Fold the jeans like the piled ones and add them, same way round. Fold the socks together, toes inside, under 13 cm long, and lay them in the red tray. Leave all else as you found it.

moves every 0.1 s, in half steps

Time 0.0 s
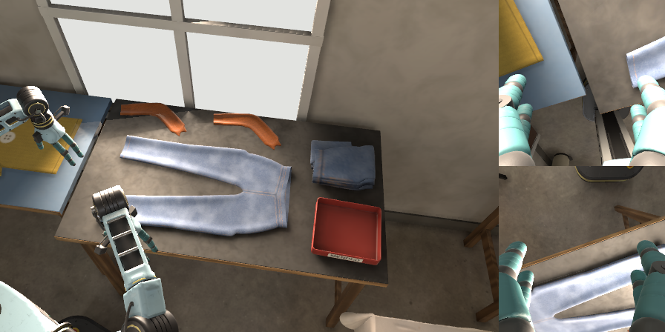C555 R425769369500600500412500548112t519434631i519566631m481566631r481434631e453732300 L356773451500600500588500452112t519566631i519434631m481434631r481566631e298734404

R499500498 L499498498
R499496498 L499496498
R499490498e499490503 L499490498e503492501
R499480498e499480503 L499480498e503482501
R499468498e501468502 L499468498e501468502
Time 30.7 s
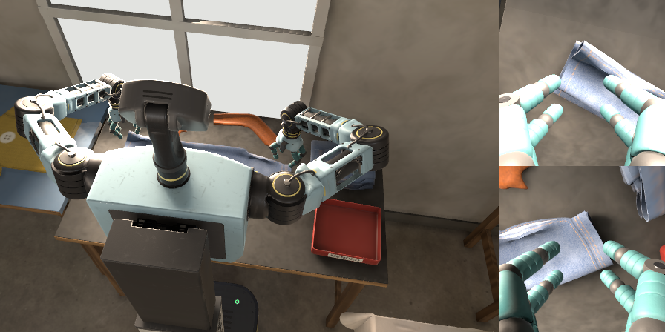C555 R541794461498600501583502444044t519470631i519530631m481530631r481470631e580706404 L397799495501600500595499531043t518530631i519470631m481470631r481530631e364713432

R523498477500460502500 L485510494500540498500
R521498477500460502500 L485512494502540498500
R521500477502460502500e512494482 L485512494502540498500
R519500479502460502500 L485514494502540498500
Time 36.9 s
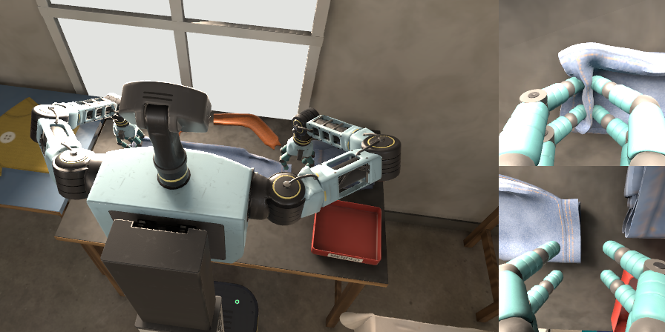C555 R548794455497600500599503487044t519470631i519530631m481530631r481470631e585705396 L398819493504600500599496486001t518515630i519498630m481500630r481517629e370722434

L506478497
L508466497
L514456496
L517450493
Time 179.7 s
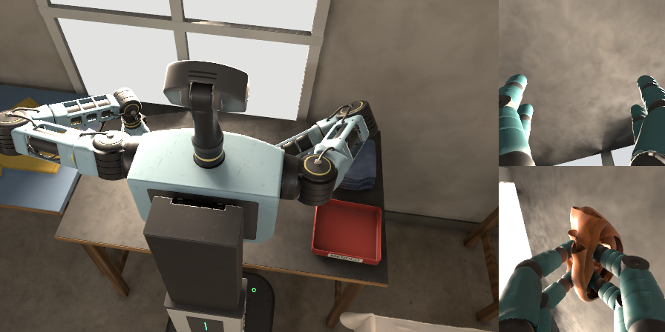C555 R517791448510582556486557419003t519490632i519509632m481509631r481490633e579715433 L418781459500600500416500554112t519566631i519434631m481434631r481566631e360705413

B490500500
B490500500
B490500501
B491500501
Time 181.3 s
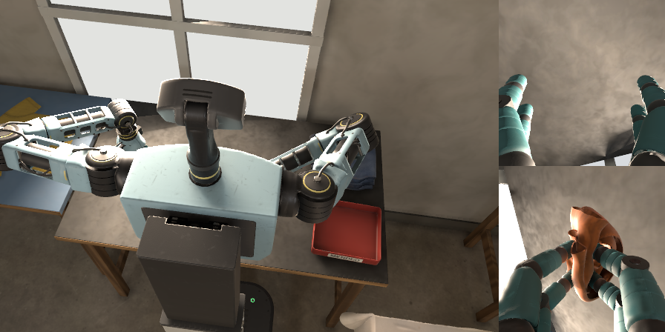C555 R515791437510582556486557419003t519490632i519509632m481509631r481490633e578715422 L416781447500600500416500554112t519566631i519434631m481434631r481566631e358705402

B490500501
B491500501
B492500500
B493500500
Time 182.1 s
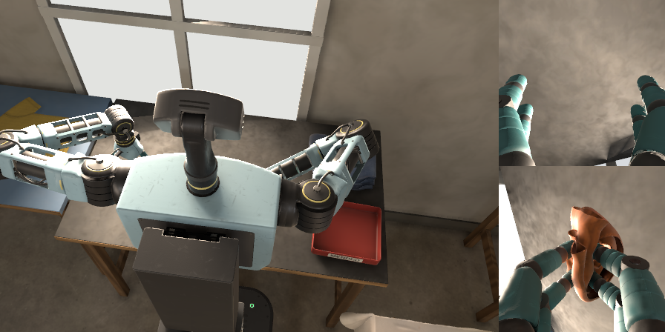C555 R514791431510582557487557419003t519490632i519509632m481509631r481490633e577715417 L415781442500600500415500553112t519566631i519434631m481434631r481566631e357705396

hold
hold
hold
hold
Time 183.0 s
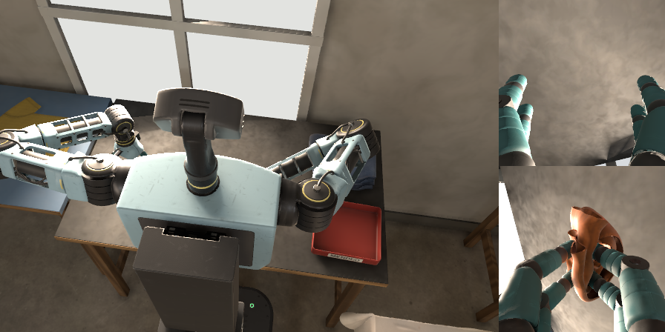C555 R515791432509582556488557419003t519490632i519509632m481509631r481490633e578714416 L415781442500600500415500553112t519566631i519434631m481434631r481566631e357705396

R512498525496478503500
R515500532494470501500
R520498538494464501500
R523498535494462501500
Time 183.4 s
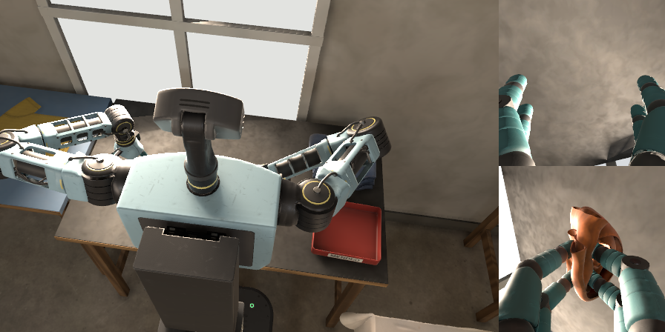C555 R517791438500584554501554416003t519490632i519509632m481509632r481491633e584708413 L415781442500600500415500553112t519566631i519434631m481434631r481566631e357705396

R525496531494460501500e552476452
R523496521496460501500e553490446
R524496515498460500500e554494442
R527496504500460500500e548496440
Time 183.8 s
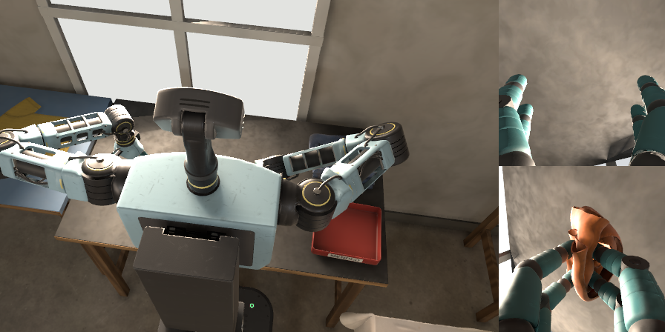C555 R520791442487586550521551417003t519490632i519509632m481509632r481491632e592705405 L415781442500600500415500553112t519566631i519434631m481434631r481566631e357705396

R530498500500460500500e547496437
R532498495500458500500e545498433
R535496493500458500500e539494434
R537496493500458500500e535494434
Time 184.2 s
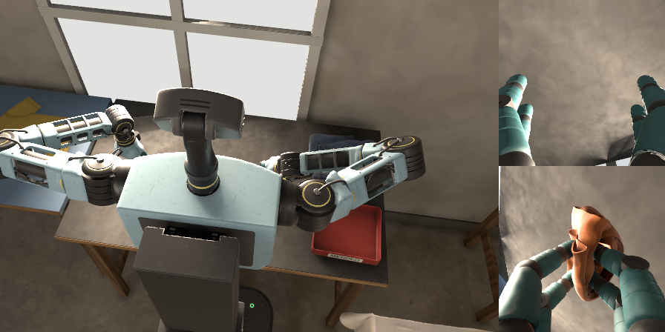C555 R525790442476586545540551424003t519490632i519509632m481509632r481491632e600705393 L415781442500600500415500553112t519566631i519434631m481434631r481566631e357705396

R541496492502458500500e531488437
R543496492502458500500e526490440
R545496489500458500500e522492442
R547496489500460500500e519492447
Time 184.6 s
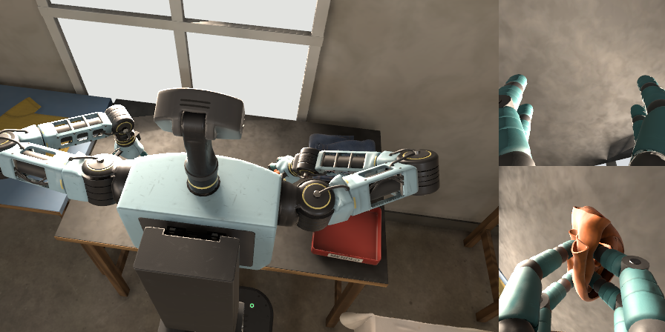C555 R532790440466586538558551436003t519490632i519509632m481509632r481491632e605703383 L415781442500600500415500553112t519566631i519434631m481434631r481566631e357705396

R549496489500462500500e517494449
R551496489502462500500e513500450
R552496484500462500500e511506448
R554496480500464502500e510510444
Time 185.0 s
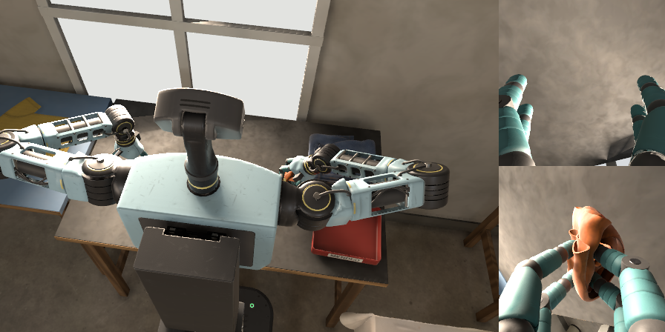C555 R541789439458586529570551451003t519490632i519509632m481509632r481491632e608703373 L415781442500600500415500553112t519566631i519434631m481434631r481566631e357705396

R557496472500464502500r500520490e506514443
R560496465503464504500e503514439
R563496461503464504500e502510441
R564498456503466504500
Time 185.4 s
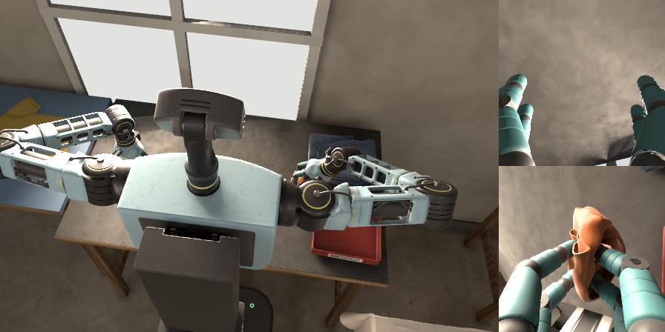C555 R551789433451585521578553466003t519490632i519509632m481509632r481491632e609705362 L415781442500600500415500553112t519566631i519434631m481434631r481566631e357705396

R562498455503470504500
R560498453500474502500
R558500451500478502500
R555500450500482502500
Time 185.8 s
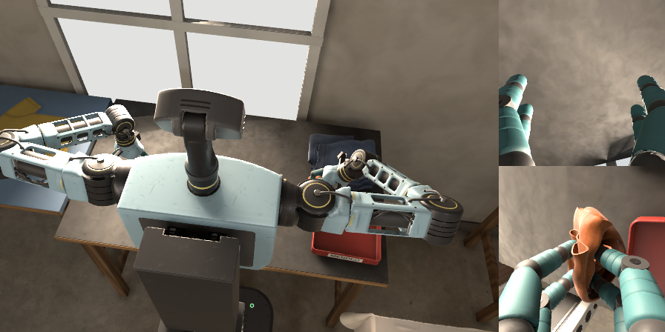C555 R562788425447584513581555480003t519491632i519509632m481509632r481491632e608706353 L415781442500600500415500553112t519566631i519434631m481434631r481566631e357705396

R555502448500484502500
R553504446500486502500
R551506444500488500500
R544508443498492500500
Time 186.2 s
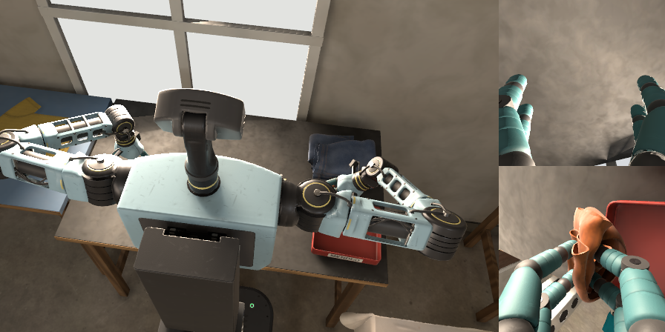C555 R571789417445583510582556487003t519491632i519509632m481509632r481491632e607706345 L415781442500600500415500553112t519566631i519434631m481434631r481566631e357705396

R537512446498494500500
R526520454
R517528463
R510528474
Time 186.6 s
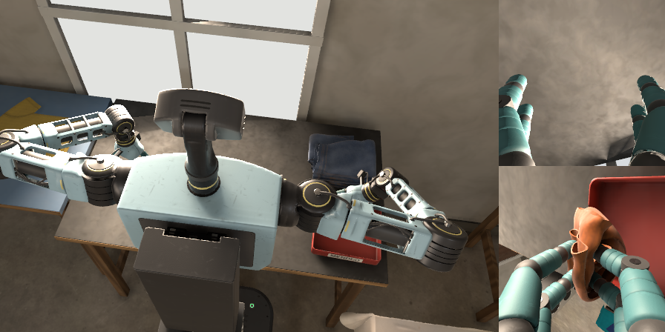C555 R576792408444583508582556488003t519491632i519509632m481509632r481491632e606706339 L415781442500600500415500553112t519566631i519434631m481434631r481566631e358705396

R505524481
R503516490
hold
hold
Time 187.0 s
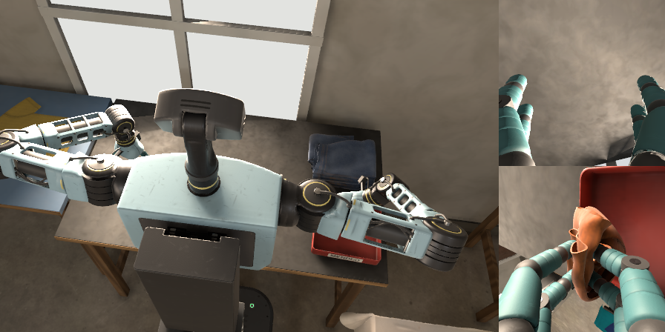C555 R577796406444583507582556488003t519491632i519509632m481509632r481491632e606706340 L415781442500600500415500553112t519566631i519434631m481434631r481566631e358705396

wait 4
R498498498
hold
hold
R497498496
hold
hold
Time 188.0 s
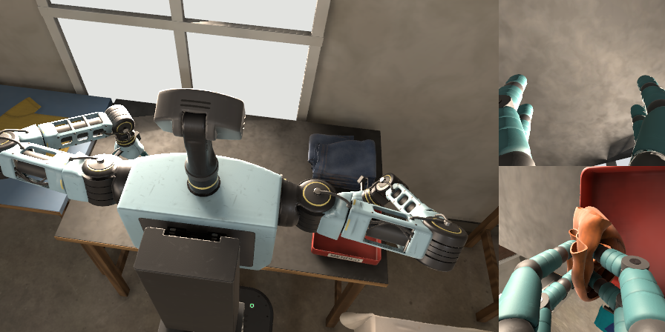C555 R577795406445583507582556488003t519491632i519509632m481509632r481491632e606706340 L415781442500600500415500553112t519566631i519434631m481434631r481566631e358705396

hold
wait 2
R500504498
R500508498
R500514498
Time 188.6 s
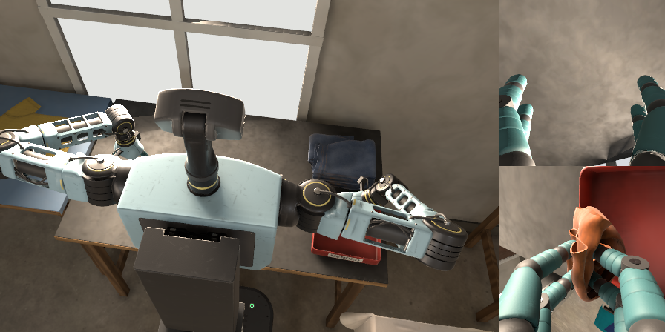C555 R577796406444583507582556488003t519491632i519509632m481509632r481491632e606706340 L415781442500600500415500553112t519566631i519434631m481434631r481566631e358705396

R500520498
R502526498e507496521
R501530496e508494527
R501532496
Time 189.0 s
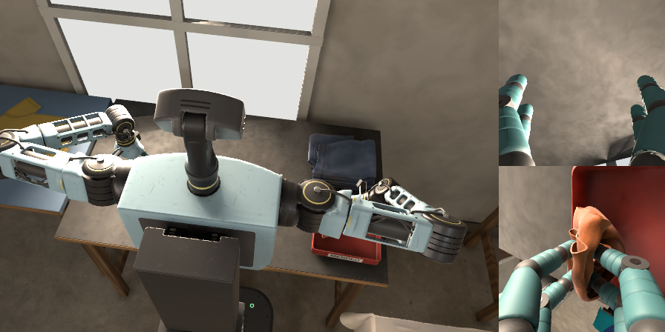C555 R577801406444583507582556488003t519491632i519509632m481509632r481491632e607705344 L415781442500600500415500553112t519566631i519434631m481434631r481566631e358705396

R504532497
R508530497502500498500
R512530496501500496500
R515528494
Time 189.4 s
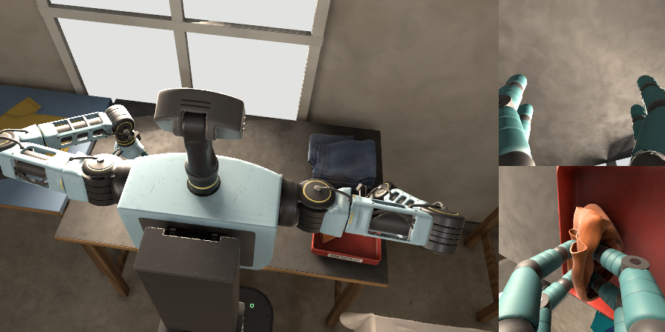C555 R578806406445583508582556488003t519491632i519509632m481509632r481491632e608706348 L415781442500600500415500553112t519566631i519434631m481434631r481566631e357705396

R519528493499500494500
R521526495499500494500
R521526495499500492500
R521526495499500492500
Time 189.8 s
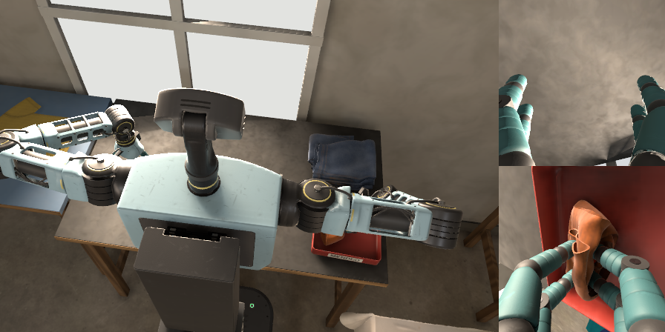C555 R582811405448585507584553488003t519491632i519509632m481509632r481491632e608706351 L415781442500600500415500553112t519566631i519434631m481434631r481566631e357705396

R520524495499498490500
R520522495
R518518495501500492500
R514514496501500494500
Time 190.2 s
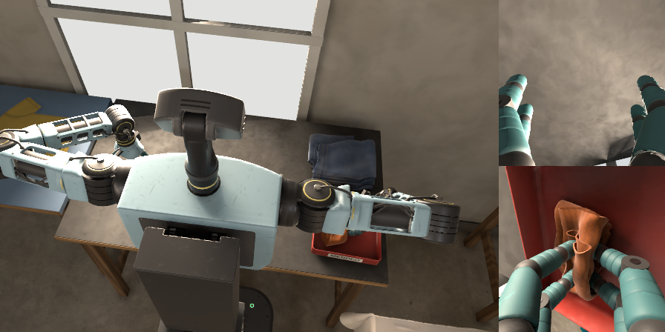C555 R586815404452587506586549488003t519491632i519509632m481509632r481491632e608707354 L415781442500600500415500553112t519566631i519434631m481434631r481566631e357705396

R510508497499500494500
R506504497499500496500
hold
hold
hold
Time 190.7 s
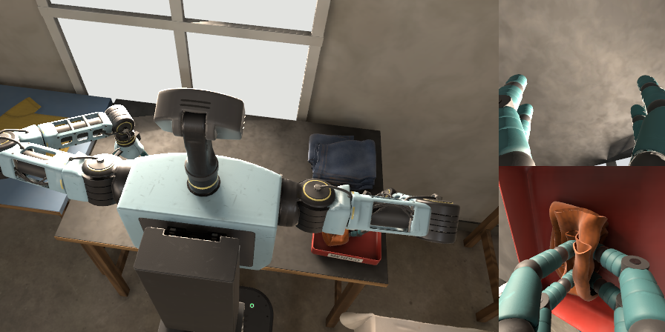C555 R587816404453588506587547488003t519491632i519509632m481509632r481491632e608707354 L415781442500600500415500553112t519566631i519434631m481434631r481566631e357705396

R494500499
R490500499
R486500502
R484498502
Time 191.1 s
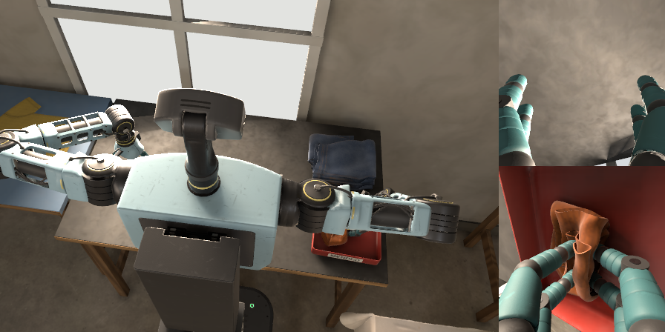C555 R585816404453588506587547488003t519491632i519509632m481509632r481491632e608707354 L415781442500600500415500553112t519566631i519434631m481434631r481566631e357705396

hold
hold
R498500498
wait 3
R498498498t499511495i500483491m500485492r500517491
R500496498t499499498i500497496m500498497r500503496
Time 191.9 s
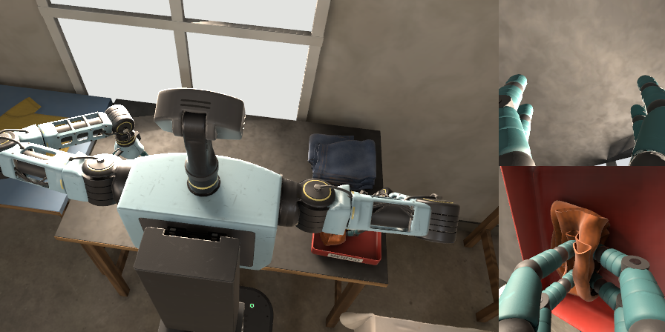C555 R584816405453588506587547488003t519491631i519510632m481510631r481491632e608707354 L415781442500600500415500553112t519566631i519434631m481434631r481566631e357705396

Rt499486500i500513499m500513500r500486499
R502496500t500482500i500518499m500518500r500481499
R500496500t500483500i500518500m500518500r500480500
R500494500t500492500i500510500m500510500r500489500
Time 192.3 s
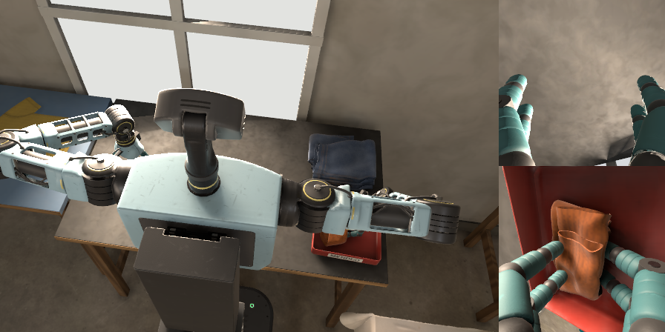C555 R584816405453588506587547488038t519472631i519526631m481527631r481473631e608707354 L415781442500600500415500553112t519566631i519434631m481434631r481566631e357705396

R500494498t500498500r500496500
R502494498
hold
R502496498
